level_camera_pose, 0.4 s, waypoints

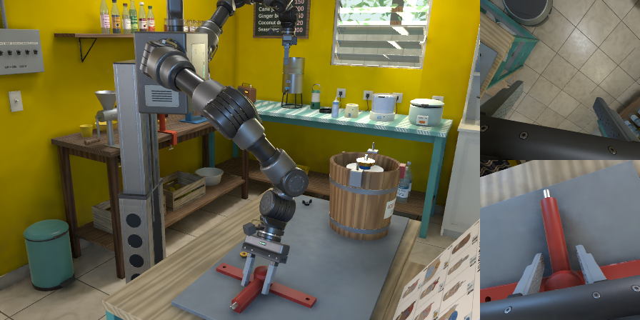R 47 605 867, -27 86 -42, -84 0 55, 50. L 221 114 1930, 0 100 0, 12 0 99, 110. Base. Camera 640, 0 30 95, 100 -1 0
R512651467473586458416500555050 L555528733500600500512500599110 B500500500

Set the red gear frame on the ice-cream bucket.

R512651467472587458417500555001
